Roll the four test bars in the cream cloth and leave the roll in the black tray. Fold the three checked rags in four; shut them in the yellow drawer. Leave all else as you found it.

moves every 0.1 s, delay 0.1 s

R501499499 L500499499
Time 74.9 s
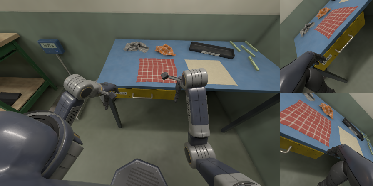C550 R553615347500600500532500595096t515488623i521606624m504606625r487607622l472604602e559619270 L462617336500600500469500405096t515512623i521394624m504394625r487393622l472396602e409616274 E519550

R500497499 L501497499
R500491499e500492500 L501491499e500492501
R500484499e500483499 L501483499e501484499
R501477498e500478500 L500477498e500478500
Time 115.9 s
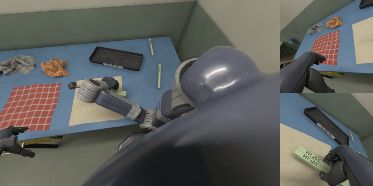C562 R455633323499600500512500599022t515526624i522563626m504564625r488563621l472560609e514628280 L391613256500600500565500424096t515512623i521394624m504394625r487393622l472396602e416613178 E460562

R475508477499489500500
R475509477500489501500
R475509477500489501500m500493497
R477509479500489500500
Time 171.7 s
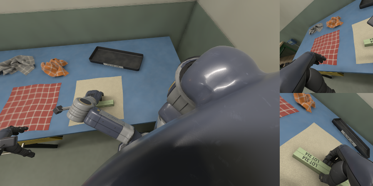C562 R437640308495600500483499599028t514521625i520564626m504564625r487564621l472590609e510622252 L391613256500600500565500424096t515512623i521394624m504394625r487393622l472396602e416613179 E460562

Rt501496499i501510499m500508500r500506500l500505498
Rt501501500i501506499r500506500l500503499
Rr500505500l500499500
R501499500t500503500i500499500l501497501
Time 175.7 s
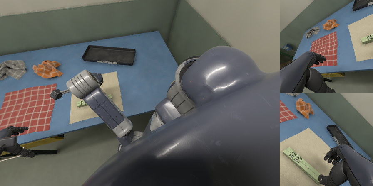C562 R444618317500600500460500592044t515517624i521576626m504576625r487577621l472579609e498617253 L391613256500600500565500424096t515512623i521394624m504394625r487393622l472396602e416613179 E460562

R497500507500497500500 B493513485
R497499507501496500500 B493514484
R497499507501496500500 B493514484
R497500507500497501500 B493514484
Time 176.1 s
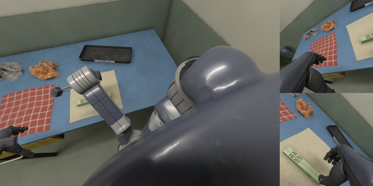C562 R443618320500600500455500589044t515517624i521576626m504576625r487577621l472579609e496616254 L391613256500600500565500424096t515512623i521394624m504394625r487393622l472396602e417613179 E460562

R496500507500497501500 B493514483
R497500508500497500500 B493515482
R497499507500496500500 B493515483
R496499507500496500500 B493515483
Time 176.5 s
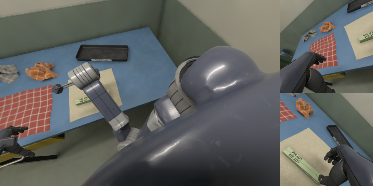C562 R440618324500600500451500587044t515517624i521576626m504576625r487577621l472579609e494615256 L391613256500600500565500424096t515512623i521394624m504394625r487393622l472396602e417613179 E460562

R496499507500497500500 B492515482
R496500508500497500500 B492516482
R496500507500496501500 B493516482
R495499507500496501500 B493515482
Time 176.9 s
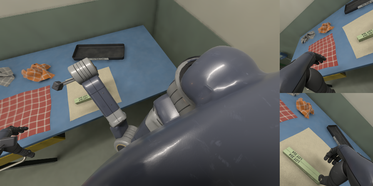C562 R438618327500600500446500584044t515517624i521576626m504576625r487577621l472579609e491614258 L391613256500600500565500424096t515512623i521394624m504394625r487393622l472396602e417613179 E460562

R495500507500497500500 B492515482
R496500507500497500500 B492515483
R496499507500496500500 B493515483
R495499507500496501500e493495503 B493515483
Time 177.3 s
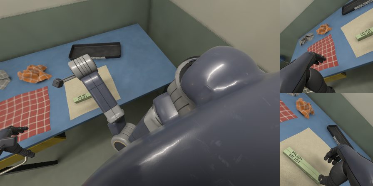C562 R435618330500600500441500581044t515517624i521576626m504576625r487577621l472579609e488613260 L391613256500600500565500424096t515512623i521394624m504394625r487393622l472396602e417613179 E460562

R495499507500497501500 B493515483
R496499506500497500500 B493515483
R495499506500497500500 B493514483
R495500506501497500500 B493514483
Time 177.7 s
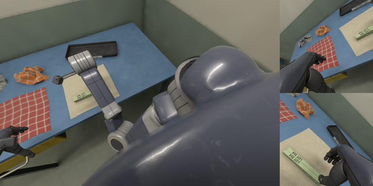C562 R433618333500600499437501578044t515517624i521576626m504576625r487577621l472579609e485611262 L391613256500600500565500424096t515512623i521394624m504394625r487393622l472396602e417613179 E460562

R496500506501497500500 B493514484
R496499505500497501500 B493513485
R496499505500497501500 B494513485
R496500505500497500500 B494512485
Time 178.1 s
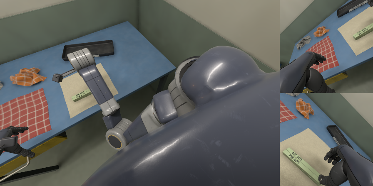C562 R430618336500600500433500575044t515517624i521576626m504576625r487577621l472579609e483610264 L391613256500600500565500424096t515512623i521394624m504394625r487393622l472396602e417613179 E460562

R496500505500497500500 B494512486
R496499505500497500500 B494512487
R496499504500497500500 B495511487
R496499503500498501500 B495510488
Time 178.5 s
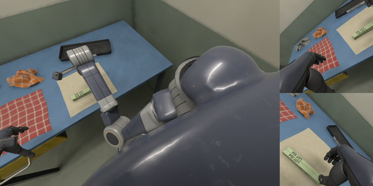C562 R427618338500600500430500571044t515517624i521576626m504576625r487577621l472579609e481608266 L391613256500600500565500424096t515512623i521394624m504394625r487393622l472396602e417613178 E460562

R497500504500498501500 B495510488
R498500504500498500500 B495510489
R498499503500498500500 B496509490
R497499503500498500500 B496508491
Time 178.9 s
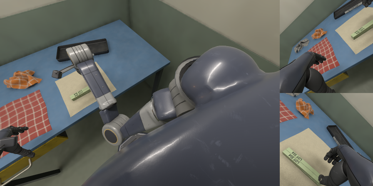C562 R425618339500600500428500569044t515517624i521576626m504576625r487577621l472579609e480607268 L391613256500600500565500424096t515512623i521394624m504394625r487393622l472396602e417613178 E460562

R497500503500498500500 B496507491
R499500502 B496507492
R499499502500499501500 B497506493
R499499502500498500500 B497505494
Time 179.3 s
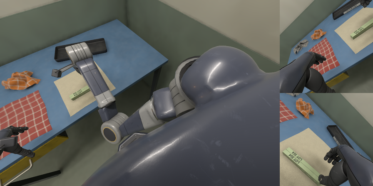C562 R424618341500600500426500567044t515517624i521576626m504576625r487577621l472579609e479606269 L391613256500600500565500424096t515512623i521394624m504394625r487393622l472396602e416613178 E460562

R499499502 B498505494
B498504495
R500500501500499501500 B498503496
R500500501 B499503497
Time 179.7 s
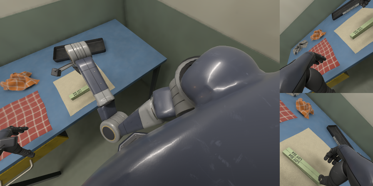C562 R423618341500600500425500566044t515517624i521576626m504576625r487577621l472579609e478606270 L391613256500600500565500424096t515512623i521394624m504394625r487393622l472396602e416613178 E460562

hold
R500499500 B500501499
hold
hold
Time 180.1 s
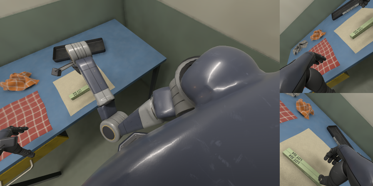C562 R423618342500600500424500565044t515517624i521576626m504576625r487577621l472579609e478606270 L391613256500600500565500424096t515512623i521394624m504394625r487393622l472396602e416613178 E460562

hold
E504499
E523494
E554486
E586478
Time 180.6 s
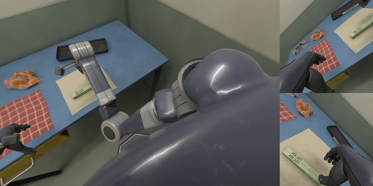C561 R428618345500600500428500569044t515517624i521576626m504576625r487577621l472579609e480606271 L392613262500600500561500420096t515512623i521394624m504394625r487393622l472396602e413613183 E463561

E608473
E614472
E602475
E573482
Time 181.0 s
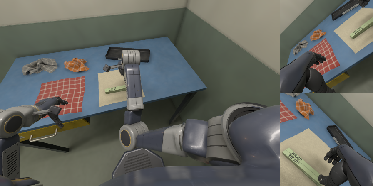C555 R484620364500600500465500594044t515517624i521576626m504576625r487577621l472579609e498608274 L415615305500600500520500402096t515512623i521394624m504394625r487393622l472396602e400615224 E489555

hold
hold
hold
hold
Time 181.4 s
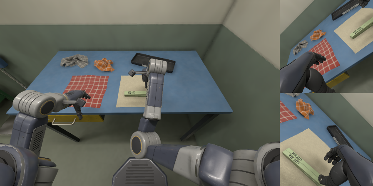C552 R509621364500600500484500599044t515517624i521576626m504576625r487577621l472579609e506609273 L430616319500600500501500400096t515512623i521394624m504394625r487393622l472396602e400616243 E500552

hold
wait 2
R508500485504501500500t500497500i500502500m500502500r500503500l500502500 L514503500504500500500t500497501i500502501m500501500r500501500l500501500
R515501472508502501500t500496500i500504500m500504500r500504500l500504500 L528507501508500500500t500492502i500504501m500502500r500503500l500502501
R518502467510503501500t500496500i500504500m500504500r500504500l500504500 L533508500510500500500t500496501i500502501
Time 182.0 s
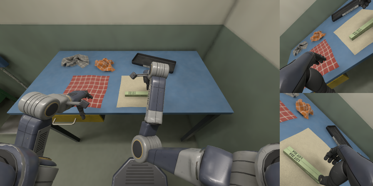C552 R512621360500600504485496599047t515516624i521578626m504578625r487578621l472580609e507611270 L435617319500600504501504400096t515511624i521396625m504394625r487394622l472397603e402617242 E500552

R518503468510503501500t500497500i500503500m500503500r500503500l500503500 L532509500511500500500t500488503i500507502m500506501r500503500l500501501e528516482
R516505471510503501500t500496500i500504500m500504500r500504500l500503500 L529509501511500500500t500502499i500501500m500502500l500502501e517508479
R514506473509502500500l500503500 L527509502510500500500t500502499i500501500m500502500r500502500l500501501e497496483
R514507474509502500500t500495500i500504500m500504500r500504500l500503500 L526511502510500500500t500500499i500499500m500499500l500501501e484488488
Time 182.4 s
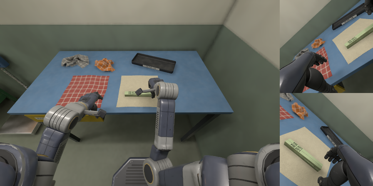C552 R519623348498598520490480597056t515512624i521582626m504582625r487583621l472585609e518624254 L447621321500598520501520402091t515505625i521401626m504398626r488397622l472399604e412624235 E500552

R513508476509503501500i500503500l500503500 L524512502510501500500t500499500i500501500m500502500r500502500l500499500e481486492
R511507479509503501500t501496500i500504500m500504500r500504500l501503500 L522511501509501500500t500495502i500504501r500502500l500502501e484488497
R510506483508502500500 L519510501508500500500t500486503i500509501m500505500e487490501
R510507485508502500500t500496500i500504500m500505500r500505500l500503499 L517511502508500500500t500502500i500499500m500500499r500502500l500502501e488491504
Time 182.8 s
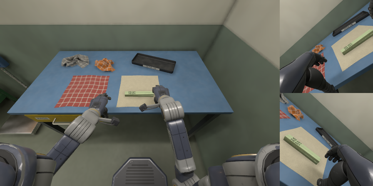C552 R524626339499594534493466594065t515507624i521587626m504587625r487587621l473589609e546633240 L457626323500594533500533406086t515502626i521402626m504400626r488400622l472400604e405619232 E500552

R509510485509503501500i500503500l500503499e583485498 L517513502509500500500t500495501i500502500m500502500e488492506
R508511486509503501500t500495500i500505500m500505500r500505500l500505498e563481493 L516513502510500500500t500508498i500498499r500503500l501500500e489493508
R506512487509503501500l500503499e545481492 L513513502510500500500t500504498i500500499m500502500r500502500l500501501e490494509
R504512489510503501500t500495500i500504500m501504500r501504500l500504499e533484493 L510513502510500500500i500500499m500503500r500503500l500502501e491494510
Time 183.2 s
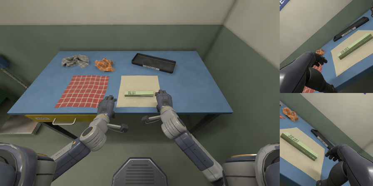C552 R527630333500588547497453588075t515502624i521592626m503592625r487593621l473593607e581628238 L464632325500589546500546411082t515500626i521405626m504402625r488402621l472400605e400615235 E500552

R503512493510503501500i500503500 L508514502510500500500t500500499m500502500l500503501e490494515
R501512496507501501500m500502500r500502500 L507514503508500500500t500494501i500503500m500503500r500501500e490494520
R500513498 L506514504t500499500i500500499m500501500e494496521
R500515499 L504514505501500500500i500499500e497497519
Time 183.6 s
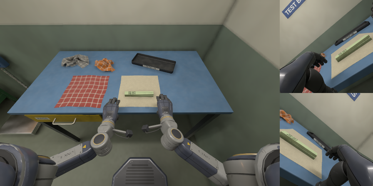C552 R528635331500582557500443582082t515498624i521595626m504595625r488596621l473595607e592622236 L468638327500582557500557418079t515500625i521406626m504405625r488404621l473406608e396613241 E500552

R501517499 L503515505m500499500e500499515
R500519499 L503516504
R500520500 L503516505
R500521501 L503517505
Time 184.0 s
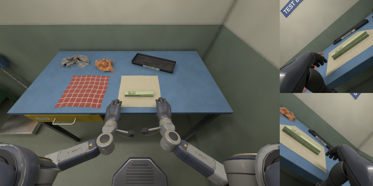C552 R528643331500582557500443582082t515498624i521595626m504595625r487596621l473595607e593621235 L469645329500582557500557418082t515502625i521405626m504405625r488404621l473407608e396612248 E500552

R500522501 L502517505
R500517500 L501513504
R500507500
R500501499 L500501499
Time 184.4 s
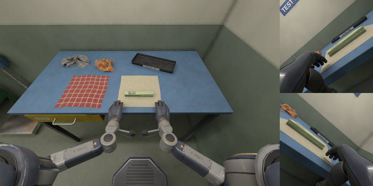C552 R528651332500582557500443582082t515498624i521595626m504595625r487596621l473595607e592622235 L470651332500582557500557418082t515502625i521405626m504405625r488404621l473407608e398614248 E500552

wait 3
L500499499
R500499500
hold
R499500500 L500499499
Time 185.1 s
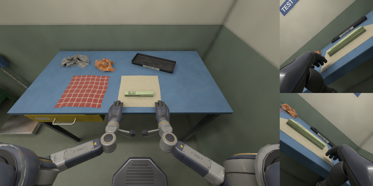C552 R528651332500582557500443582082t515498624i521595626m504595625r487596621l473595607e592622235 L470651332500582557500557418082t515502625i521405626m504405625r488404621l473407608e398614248 E500552

hold
hold
R500501498 L500501499
R500503498 L500504499
